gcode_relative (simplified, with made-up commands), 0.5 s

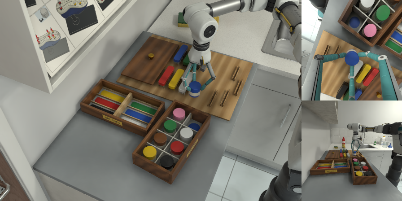R 408 -288 109, 0 0 -100, 98 -19 0, 42, tips 0 -26 198, 24 15 199, -24 15 199. Base. Camera 301 682 1087, 20 -64 -74, -96 -29 0

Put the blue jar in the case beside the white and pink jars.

G91 G1 X-23.1 Y96.4 Z7.9 A-0.4 B0.1 C29.1 S27.5
